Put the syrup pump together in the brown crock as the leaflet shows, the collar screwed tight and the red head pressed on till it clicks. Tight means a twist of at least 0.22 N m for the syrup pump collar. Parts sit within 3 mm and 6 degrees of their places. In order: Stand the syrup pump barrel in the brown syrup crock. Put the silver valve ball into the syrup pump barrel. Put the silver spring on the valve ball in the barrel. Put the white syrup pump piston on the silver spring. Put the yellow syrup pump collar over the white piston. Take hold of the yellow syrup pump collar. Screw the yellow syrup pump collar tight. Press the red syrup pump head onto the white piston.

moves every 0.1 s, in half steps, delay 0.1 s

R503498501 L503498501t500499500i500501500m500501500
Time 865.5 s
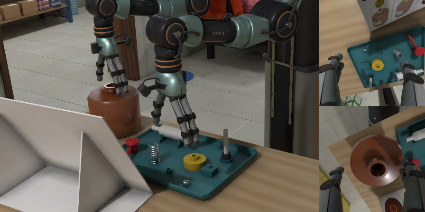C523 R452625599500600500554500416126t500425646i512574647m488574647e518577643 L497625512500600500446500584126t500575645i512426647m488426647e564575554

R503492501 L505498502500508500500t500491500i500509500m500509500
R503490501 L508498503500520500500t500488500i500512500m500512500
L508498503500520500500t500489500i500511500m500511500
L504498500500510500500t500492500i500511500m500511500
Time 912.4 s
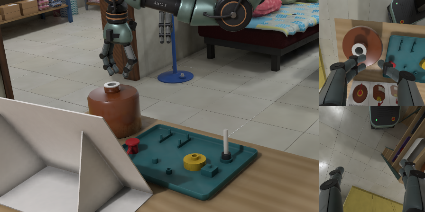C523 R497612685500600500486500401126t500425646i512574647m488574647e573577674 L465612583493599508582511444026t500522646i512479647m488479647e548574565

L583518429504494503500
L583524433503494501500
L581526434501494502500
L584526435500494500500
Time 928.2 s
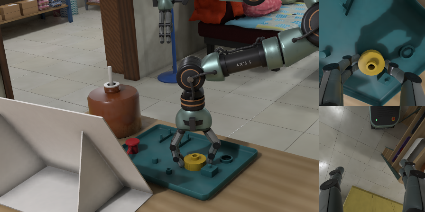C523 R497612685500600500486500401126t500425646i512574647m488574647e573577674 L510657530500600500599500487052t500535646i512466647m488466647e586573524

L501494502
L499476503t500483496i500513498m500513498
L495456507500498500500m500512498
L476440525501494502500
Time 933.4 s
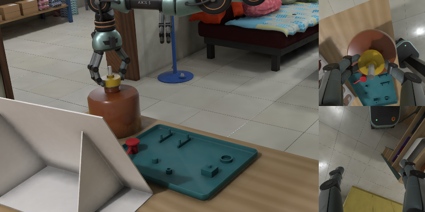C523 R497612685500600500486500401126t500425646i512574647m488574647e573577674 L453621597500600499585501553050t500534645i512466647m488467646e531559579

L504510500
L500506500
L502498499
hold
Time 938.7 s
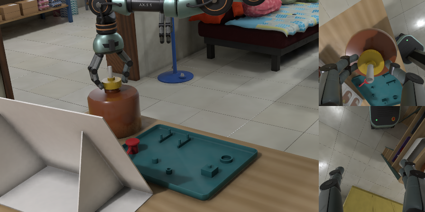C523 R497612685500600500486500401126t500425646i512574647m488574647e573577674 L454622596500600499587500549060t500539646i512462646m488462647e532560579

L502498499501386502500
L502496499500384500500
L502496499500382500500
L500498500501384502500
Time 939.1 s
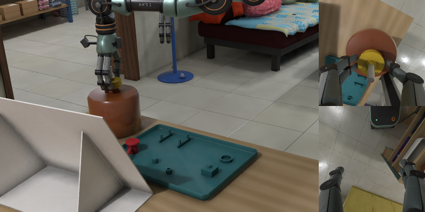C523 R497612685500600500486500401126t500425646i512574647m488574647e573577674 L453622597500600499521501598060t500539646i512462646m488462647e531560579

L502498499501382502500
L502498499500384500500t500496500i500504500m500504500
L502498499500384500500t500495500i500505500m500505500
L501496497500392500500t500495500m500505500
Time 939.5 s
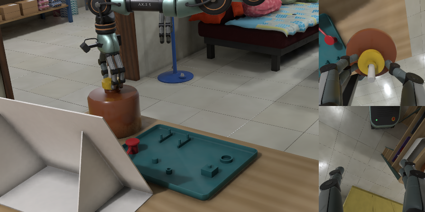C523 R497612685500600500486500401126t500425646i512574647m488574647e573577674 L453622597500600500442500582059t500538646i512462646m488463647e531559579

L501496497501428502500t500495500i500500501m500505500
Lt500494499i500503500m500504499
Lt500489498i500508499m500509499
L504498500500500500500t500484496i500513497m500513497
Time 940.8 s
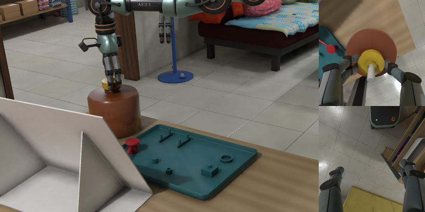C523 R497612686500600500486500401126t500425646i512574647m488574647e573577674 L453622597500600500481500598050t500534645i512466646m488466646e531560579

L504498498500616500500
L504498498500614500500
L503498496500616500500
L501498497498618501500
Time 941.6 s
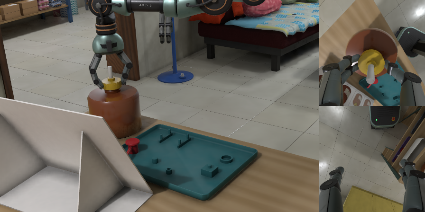C523 R497612686500600500486500401126t500425646i512574647m488574647e573577674 L453623596500600500599500510050t500534645i512466646m488466646e532560579

L502498499500618500500
L500498500500616500500
L500498500498618501500
L500498500498616501500
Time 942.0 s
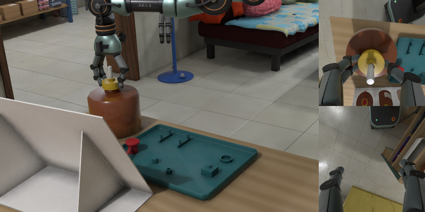C523 R497612685500600500486500401126t500425646i512574647m488574647e573577674 L453623596500600500567500426050t500534645i512466646m488466646e531560579

L500498500500618500500
L500498500500618500500
L501498502500616500500
L503498501500618500500
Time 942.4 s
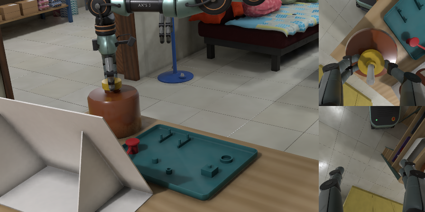C523 R497612685500600500486500401126t500425646i512574647m488574647e573577674 L453623596500600500490500400050t500534645i512466646m488466646e531560579

L503498501499618498500
L503498501500616500500
L503498501500616500500
L503498501500616500500
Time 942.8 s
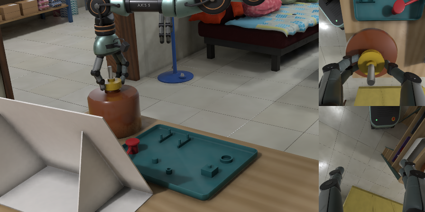C523 R497612685500600500486500401126t500425646i512574647m488574647e573577674 L453623596500600500426500433050t500534645i512466646m488466646e531559579

L503498501498608501500t500488497i500509498m500510498
L503498501500572500500t500496500i500503500m500503500
L503498501500528500500t500501500i500499500m500499500
Lt500502500i500498500m500498500
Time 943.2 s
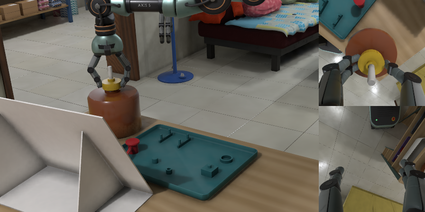C523 R497612685500600500486500401126t500425646i512574647m488574647e573577674 L453623596500600500400500497051t500534645i512466646m488466647e531559579

Lt500503500i500497500m500497500
Lt500503500i500497500m500497500
hold
Lt500502500i500499500m500499500
hold
L504496498
L505498496
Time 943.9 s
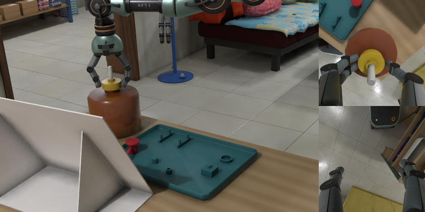C523 R497612685500600500486500401126t500425646i512574647m488574647e573577674 L453623596500600500400500499060t500539646i512462647m488462647e531559579

hold
L504498498
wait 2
L503498501500454500500
L503498501500408500500
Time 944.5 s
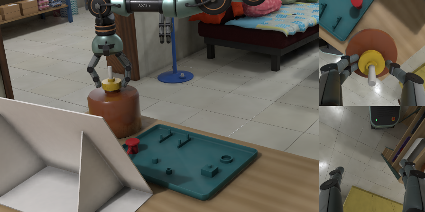C523 R497612685500600500486500401126t500425646i512574647m488574647e573577674 L453623596500600499400500499060t500539646i512462647m488462647e531560579

L504498498501384502500
L504496498501384502500
L504498498500382500500
L503498501500384500500
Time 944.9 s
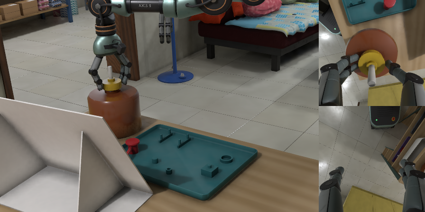C523 R497612685500600500486500401126t500425646i512574647m488574647e573577674 L453623596499600500426499433060t500539646i512462647m488462647e532560579

L503498501500386500500
L503498501501384502500
L504498500501384502500
L504498500500384500500
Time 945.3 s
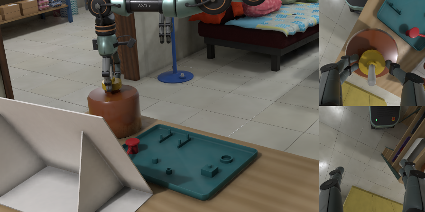C523 R497612686500600500486500401126t500425646i512574647m488574647e573577674 L453623596500600499500499400060t500539646i512462647m488462647e531560579

L504496500500384500500
L502496499501384502500
L503498501501384502500
L503498501500386500500
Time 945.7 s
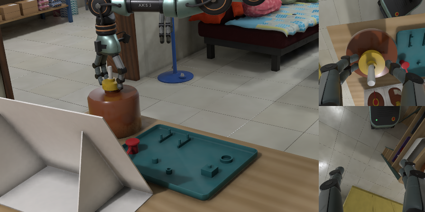C523 R497612685500600500486500401126t500425646i512574647m488574647e573577674 L453623596500600499575500433060t500539646i512462647m488462647e532560579

L503498501500384500500
L502498499501382502500
L502498499501384502500
L502498499501384502500
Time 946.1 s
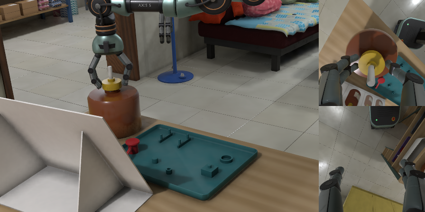C523 R497612685500600500486500401126t500425646i512574647m488574647e573577674 L453623597500600499599500510060t500539646i512462647m488462647e531560579

L502498499500386500500
L503498501500386500500
L503496501501384502500
L502496499501382502500
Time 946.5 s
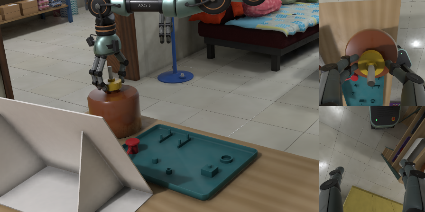C523 R497612685500600500486500401126t500425646i512574647m488574647e573577674 L453623597500600499560501580060t500539646i512462647m488462647e531559579

L502498499500386500500
L502498499500386500500
L502496499501382502500
L502496499501384502500t500496500i500504500m500504500
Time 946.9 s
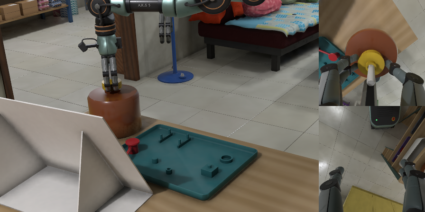C523 R497612685500600500486500401126t500425646i512574647m488574647e573577674 L453623597500600499480501598060t500539646i512462647m488462647e531559579

L502498499500384500500t500495500i500505500m500505500
L502498499500392500500t500495500i500505500m500505500
L502498499500430500500t500495500i500501500m500501500
Lt500497500i500502500m500502500
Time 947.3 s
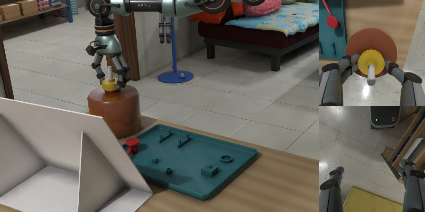C523 R497612685500600500486500401126t500425646i512574647m488574647e573577674 L453623596500600499415500553053t500535646i512465647m488465647e531559579

Lt500492498i500507499m500507499
Lt500486497i500512498m500512498
L503498501500508500500t500484496i500513497m500513497
L503498501500546500500t500484496i500514497m500514497
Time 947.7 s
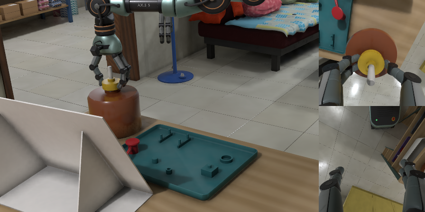C523 R497612685500600500486500401126t500425646i512574647m488574647e573577674 L453623596500600500410500543051t500533646i512466647m488466647e531559579

L503498501500588500500
L504498500500610500500
L504498500500616500500
L504498500500616500500
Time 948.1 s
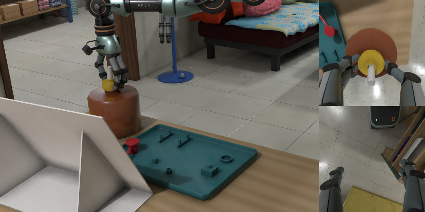C523 R497612685500600500486500401126t500425646i512574647m488574647e573577674 L453623596500600499442500582050t500533645i512466646m488466646e531559579

L504498500500616500500
L504498498500616500500
L504498498500616500500
L504498498500614500500
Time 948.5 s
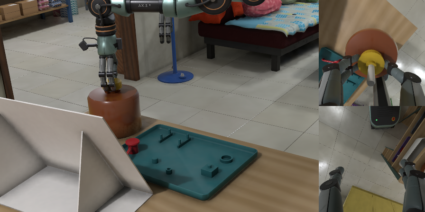C523 R497612685500600500486500401126t500425646i512574647m488574647e573577674 L453624597500600499523501597050t500533645i512466646m488467646e531560579

L502498499500616500500
L502498499500616500500
L502498499500616500500
L502498499500616500500
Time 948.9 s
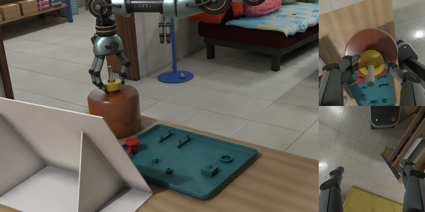C523 R497612685500600500486500401126t500425646i512574647m488574647e573577674 L453624596500600500587500549050t500533645i512467646m488467646e531560579

L502498499500618500500
L502498499500616500500
L502498499500616500500
L500498500498618501500
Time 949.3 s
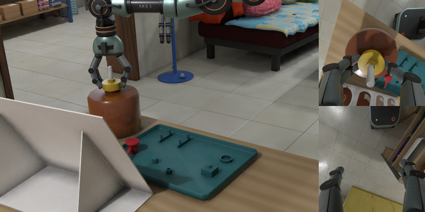C523 R497612685500600500486500401126t500425646i512574647m488574647e573577674 L453624596500600500595500469050t500533645i512467646m488467646e531560579

L500498500498618501500
L500498500500614500500
L500498500499616498500
L500498500499614498500
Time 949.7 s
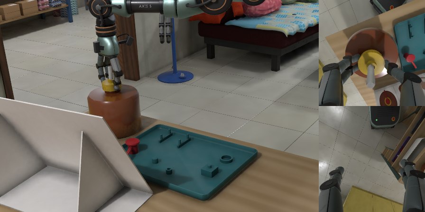C523 R497612685500600500486500401126t500425646i512574647m488574647e573577674 L453624596499600500540500408050t500534645i512467646m488467646e531560579

L500498500500616500500
L501498502500618500500
L501498502500616500500
L501498502500616500500
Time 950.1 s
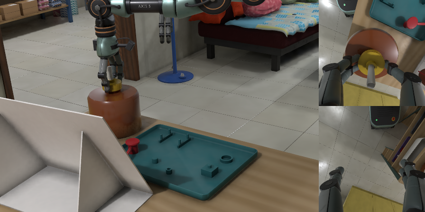C523 R497612685500600500486500401126t500425646i512574647m488574647e573577674 L453624596500600500451500413050t500534645i512467646m488467646e531559579

L501498502500618500500
L501498502500616500500
L501498502500608500500t500487498i500509499m500509499
L503498501500570500500t500496500i500503500m500503500
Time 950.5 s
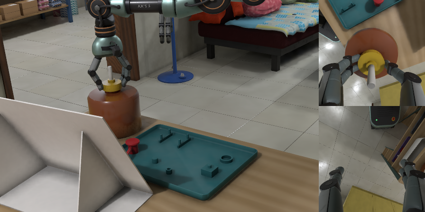C523 R497612685500600500486500401126t500425646i512574647m488574647e573577674 L453624596500600500405500469050t500534645i512467646m488467646e530559579

L503498501500530500500t500501500i500499500m500499500
L503498501t500502500i500498500m500498500
Lt500503500i500497500m500497500
Lt500503500i500497500m500497500
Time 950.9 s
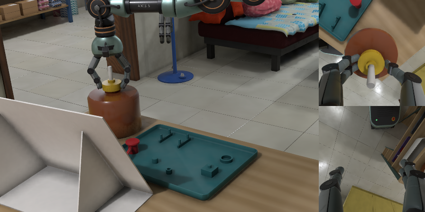C523 R497612685500600500486500401126t500425646i512574647m488574647e573577674 L453624596500600500400500500055t500536646i512464647m488464647e530559579

hold
L504498498498492501500t500502500i500499500
L504498498498456501500
L504498498501416502500
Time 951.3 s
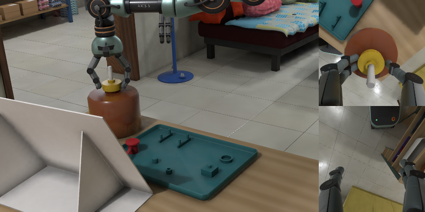C523 R497612686500600500486500401126t500425646i512574647m488574647e573577674 L453624596500600499400500494059t500538646i512462647m488462647e531559579

L503496496501394502500
L503498496500388500500
L504498498500388500500
L504498498501388502500
